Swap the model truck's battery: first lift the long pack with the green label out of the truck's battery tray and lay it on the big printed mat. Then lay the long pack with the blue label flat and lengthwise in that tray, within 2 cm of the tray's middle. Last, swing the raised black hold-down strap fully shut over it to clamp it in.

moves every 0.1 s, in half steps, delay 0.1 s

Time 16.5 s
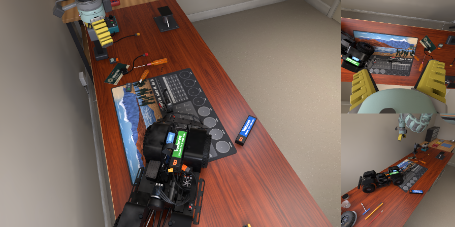C553 R437606410497600500444499583087e479561409

hold
R500500498500498500500
R499500492500490504500
R497500482499478508500e510510501
R498502470499462512500e516518501
R501502456499446516500e522522502
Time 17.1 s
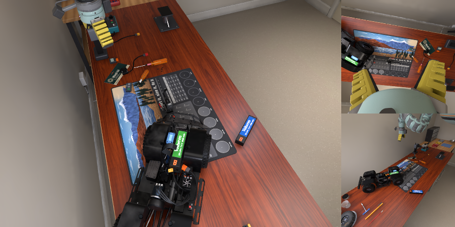C553 R437606408495600500438497579087e480562409

R506502442498432522500e532530506
R515500429498418526500e537532509
R526502420500404528500e539536513
R540504411502392532500e541542519
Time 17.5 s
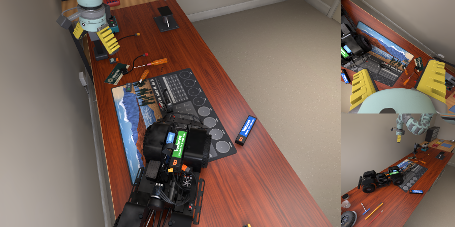C553 R438607397482598494410486542087e485568410

R559508406505382536500e542546525
R579510405507376539500e540548529
R595512413511372541500e536546531
R600514425513370545500e530546532
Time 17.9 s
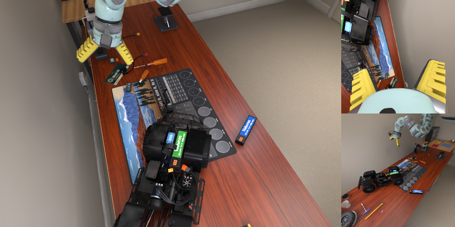C553 R447608380470593480410465473087e494577414

R605516437515372547500e524544534
R610522452515374549500e516542535
R613524462515380549500e512538535
R610528474513386549500e506534530
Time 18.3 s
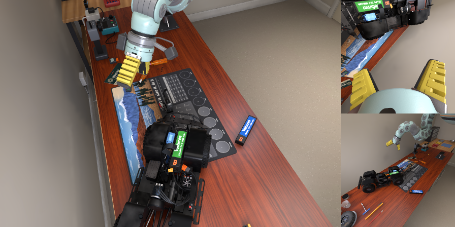C553 R471611364469586459493455411087e499586420

R603528485513394547500e500530526
R594530497511402543500e496526524
R584528504509414539500e497522520
R572526507508426535500e495516516
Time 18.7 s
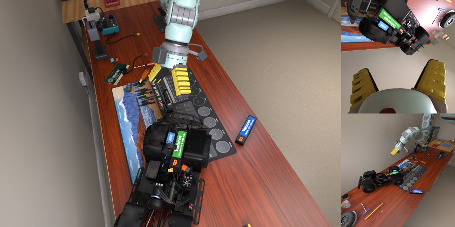C553 R493617360477581446570475433087e499592426

R558522508506440529500e493512512
R541518509505454520500
R529514508503468514500
R516506505501480508500
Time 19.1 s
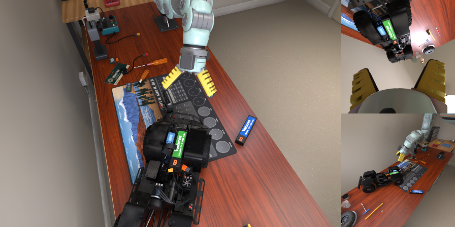C553 R505622361484580442594494467087e498595428

hold
R500500500
R500500498
hold
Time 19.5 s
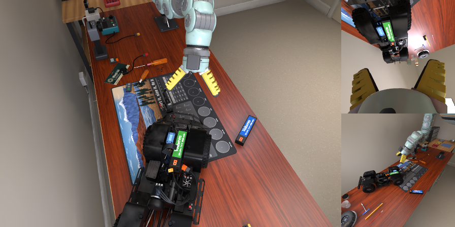C553 R508623362487580441598500479087e498595429

hold
hold
R500504500
R500516500e500516500
R500532500e500532498
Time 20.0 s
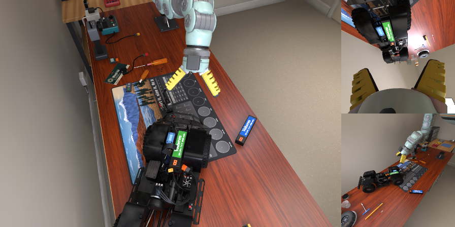C553 R508623362487580441598500479087e498595429

R500546502e498544500
R500554500e498546502
R500548500e500544502
R500542500e500542500
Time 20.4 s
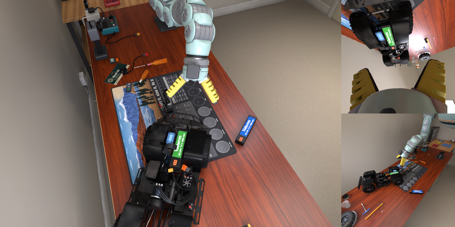C553 R508632362487580441598500478087e498603429

R500538500e500542500
R500544500e500544500
R500542500e500544500
R500542500e500542500
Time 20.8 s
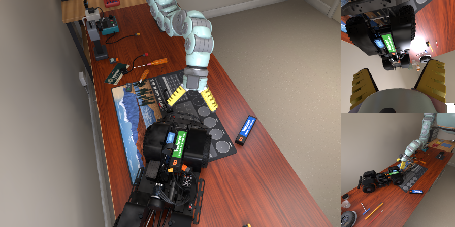C553 R508641362487580441598500479087e498612429

R500534500e502538498
R500520500e502528496
Re500512498
hold
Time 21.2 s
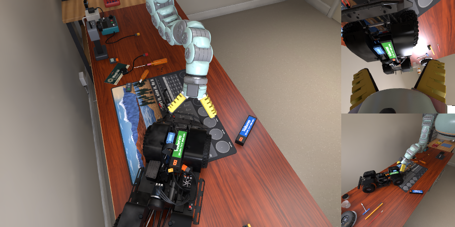C553 R508648362487580441598500478087e498620429

hold
hold
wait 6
R500502498500500500460
R503510482504500500460
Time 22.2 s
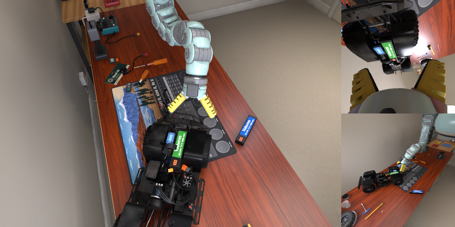C553 R508648362487580441598500478087e498620429

R504518466508500499460
R505522458510500499500
R505522458510500497500
R505524458510500497460
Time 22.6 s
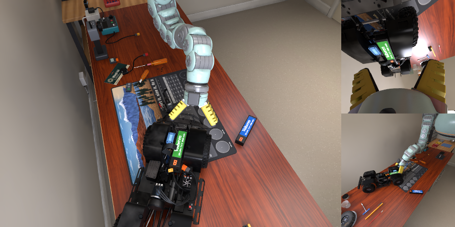C553 R508651356487583445598500478084e500619422

R505524458510500497500
R505522458510498499500
R503524458510498499500
R503526458510500499500
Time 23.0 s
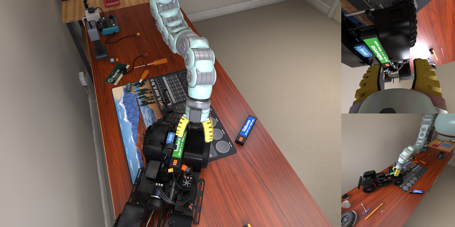C553 R509656347489587452598500478055e502615412

R503522460508500497500
R494518473506500498500
R483514487
R478508498
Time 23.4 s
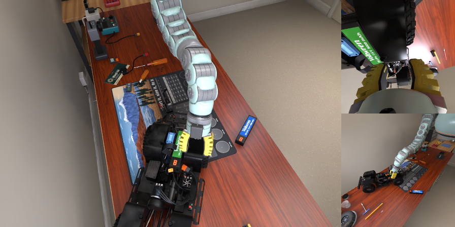C553 R509661339490590457598501478046e502611402

R478498502
R480494503
R480496505
R486498503
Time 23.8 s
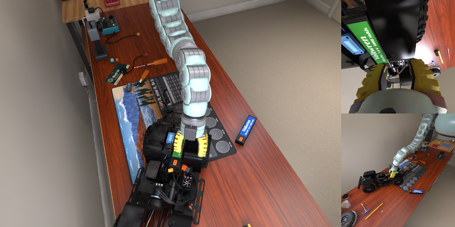C553 R505661339490590457598501478046e499612402

hold
hold
hold
hold
R503496492
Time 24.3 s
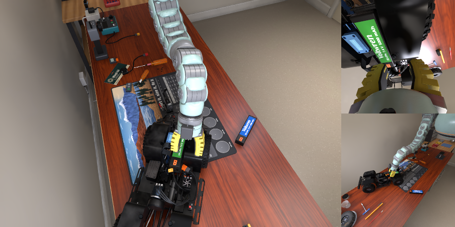C553 R503661340490590457598501478046e498612403

R501492480
R486492467
R467496462
R454510473
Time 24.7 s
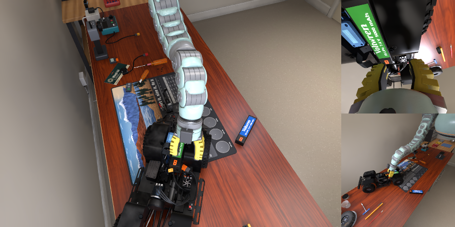C553 R501660335489590457597501478046e498609399

R453524487
R470538498
R488540495
R498538498
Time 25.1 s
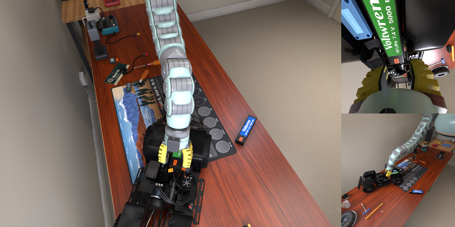C553 R493665332490590458597501478046e493608394

R498530500
R500516500
hold
hold
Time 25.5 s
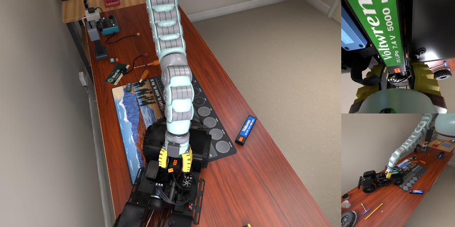C553 R493670331490590457597501478046e493607391

R500500502500500500460
R500500500500500500460
R500500500500500500460
hold
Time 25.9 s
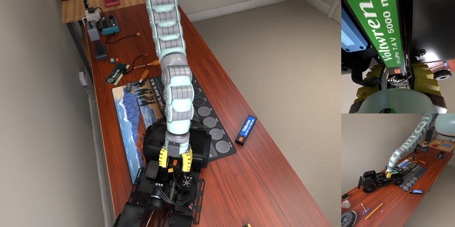C553 R493670332490590457597501478042e493607392

R500500500500500500461
R500502500
hold
hold
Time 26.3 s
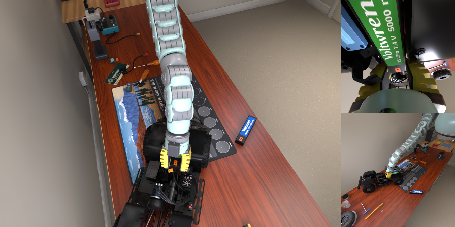C553 R493670332490590457597501478032e493607392

R500500500
R500494500
R500484500
R502474498
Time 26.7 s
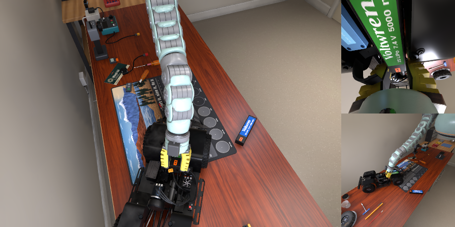C553 R493670332490590457597501478032e493607392

R502468496
R502458496
R502452500
R504448500
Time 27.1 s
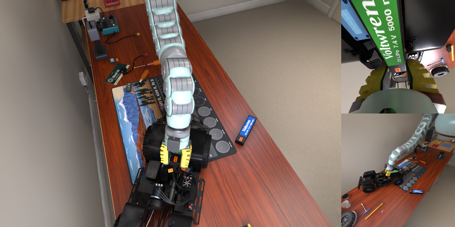C553 R494662332490590457597501478032e493608395

R506452502
R506472504
R504490500
hold
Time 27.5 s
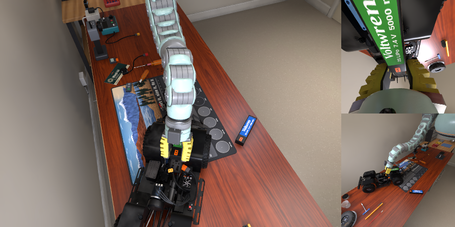C553 R495655333490590457597501478032e493607396

hold
R500498502502500498500
hold
R503498512
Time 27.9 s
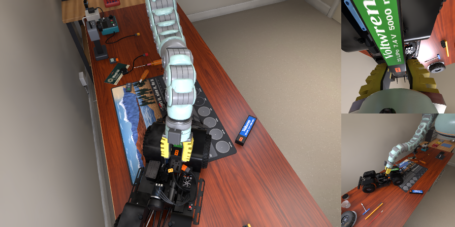C553 R495655333490590457597500478032e493607396

R512498535498498500500
R524498562496494502500
R528500582496494502500
R530500590494494502500
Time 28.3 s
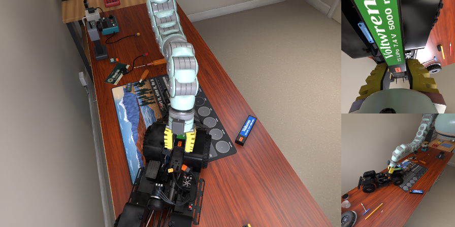C553 R498655342491589455598500481032e494612404

R531500598494494502500
R533502601494494502500
R533508601494494502500
R533518599496492502500
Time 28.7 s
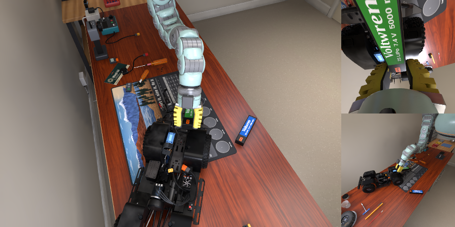C553 R505655362493586450599500486032e497620424

R531532594500492500500
R530550588504492500500
R526564580506490500500
R525576572508490499500
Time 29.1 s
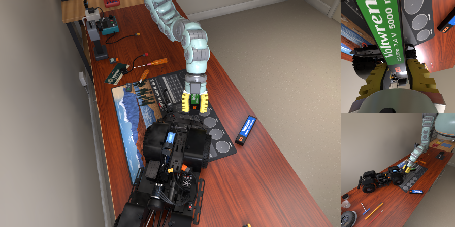C553 R512663381495586449600501492032e497625443

R521584564510492499500
R522584556510492499500
R520580552512492499500
R515570543512492499500
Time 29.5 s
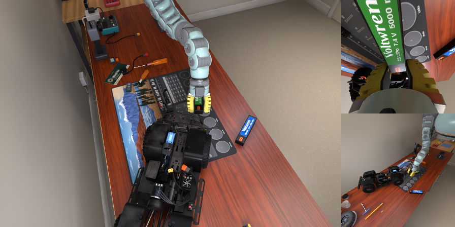C553 R517681394498589454600501498032e497629453

R510554525
R505540512504498498500
R504530504504500498500
R500524502
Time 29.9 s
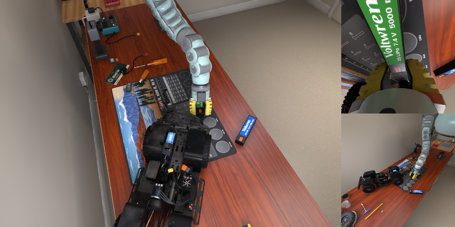C553 R518692399500591458600500501032e498632455

hold
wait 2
R498502502500500500517
hold
R500502502
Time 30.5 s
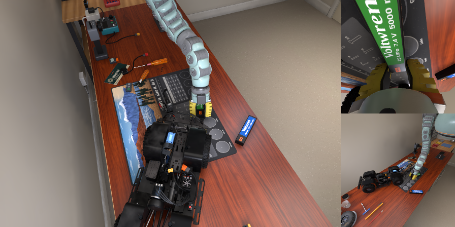C553 R518695399500591459600500500032e498633454

hold
hold
hold
R498492500498500500500
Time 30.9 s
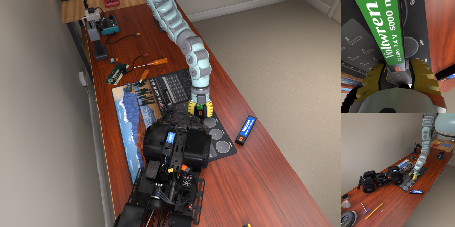C553 R518695399500591459600500500045e498633454

R498474500496500500500
R502452496494500502500
R513432489490504501500
R528424480486510501507e524480506
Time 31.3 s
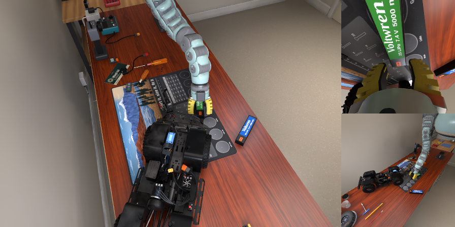C553 R518690399500590457600500501045e497631456

R546424469482518503500e545478491
R563426460482524505500e566474475
R573426457484528503500
R569428459488528503500
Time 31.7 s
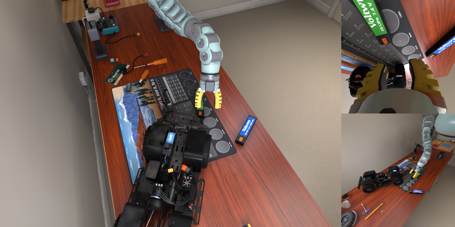C553 R527674394493585447599501489049e506627455

R569428459492526501500
R569428459496526502500
R569430461500526500500
R569428461500526498500
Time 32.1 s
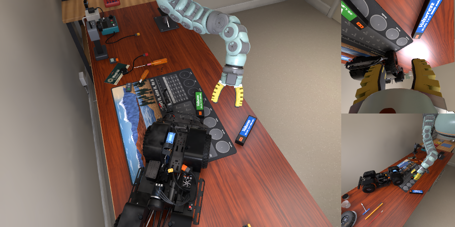C553 R541659385481581445595501469054e523618445

R567430461502526498500
R561438466502524500500
R546450471502518500500
R529466482502512498500
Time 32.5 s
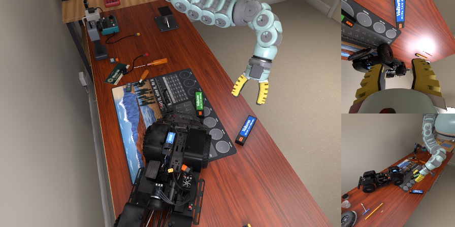C553 R555645377472581449588500452054e538603431

R513484491
R504496498500502500500
hold
hold
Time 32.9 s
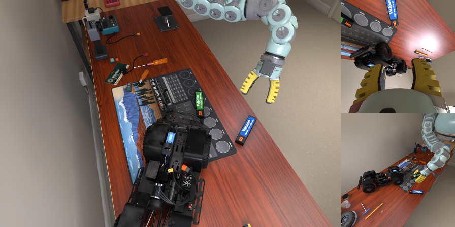C553 R558640375469582451585500447054e542596426

R500502500
R500510500e500512502
R500520500e500524502
R500532502e500536502
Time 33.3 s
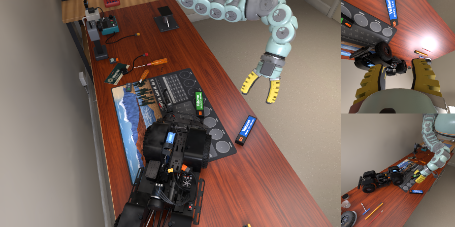C553 R559641374469582451585500447054e542597426

R500542500e500544500
R500552500e498548500
R500558500e498550498
R500556500e498550498
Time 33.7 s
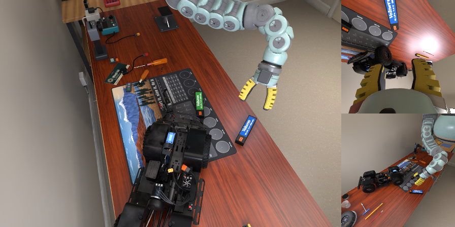C553 R558650375469582451585500447054e542605426

R500550500e500548500
R500542498e500544500
R500542500e500542500
R500540500e500542500
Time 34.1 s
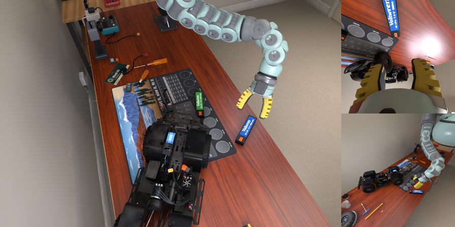C553 R558660374469582451585500447054e542615425

R500542502e500544502
R500542500e500544500
R500544500e500544500
R500544498e500544500
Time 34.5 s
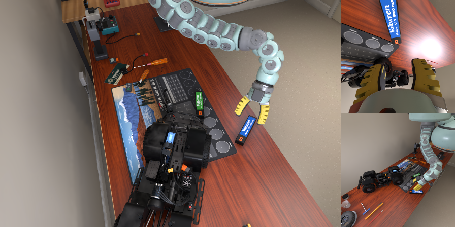C553 R558669375469582451585500447054e542624426

R500540500e500540500
R502538500e500540500
R500542500e500544500
R500542500e500544500
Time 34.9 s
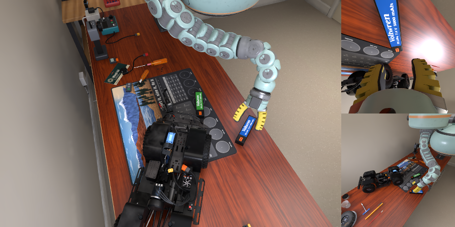C553 R558678375469582451585500447054e542633426

R500534500e500542502
R498520500e500528502
R500508500e500512502
hold
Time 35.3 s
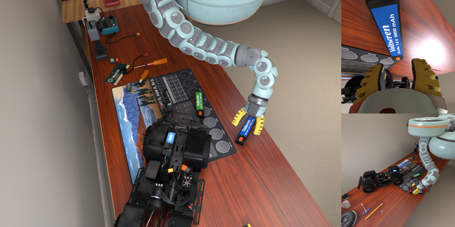C553 R558685375469582451585500447054e542641426

hold
hold
R491518485510500495500
R482534471521502487500
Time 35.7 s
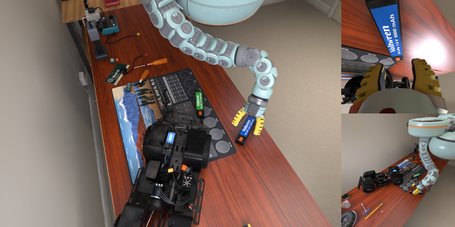C553 R558685375469582451585500447054e542641426

R478540464521502487500
R486538475515500491500
R491536485508500495500
R493528489
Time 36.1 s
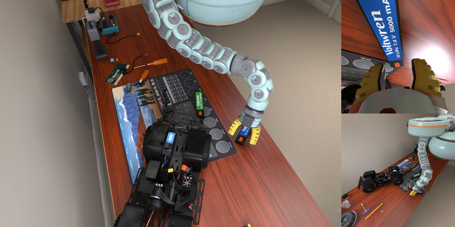C553 R555693369475589462584501446054e538641416

R495516492
hold
hold
R500500500500500500460
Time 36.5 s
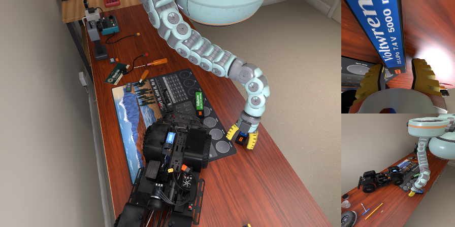C553 R554697367476590463584501446054e536641414

R500500500500500500460
R500500500500500500460
R500500500500500500460
R500500500500500500460
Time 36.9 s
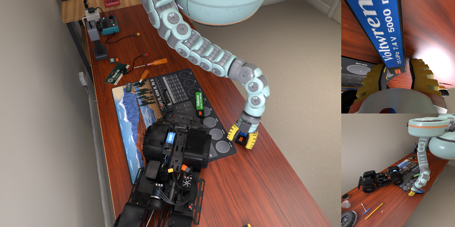C553 R554697367476590464584501446043e536642414

R500500500500500500462
hold
hold
R500500500
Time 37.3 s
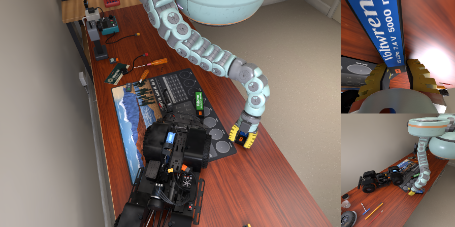C553 R554696367476590463584501446032e536641414

R500490498
R500474498
R500452498
R502444498
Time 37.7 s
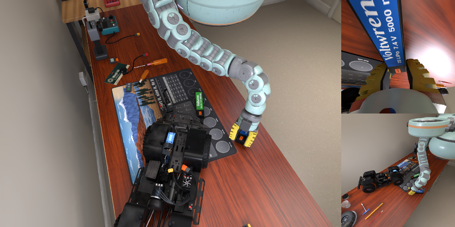C553 R554693367476590463584501446032e536641414

R502460500
hold
hold
hold
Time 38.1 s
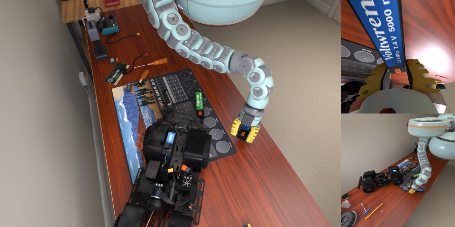C553 R554686367476590463584501446032e537639415

R489476483498496500500
R476454466496492502500
R464432449494488504500
R456424443492486503500
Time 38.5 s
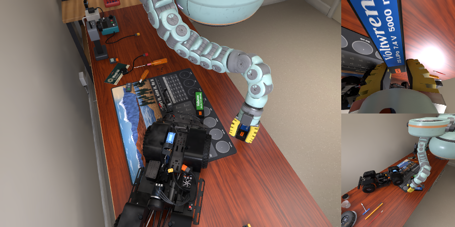C553 R551680363477589461586500450032e536638415

R448422440492486503500
R438426441494486504500
R428436445498484504500
R416448448500482502500
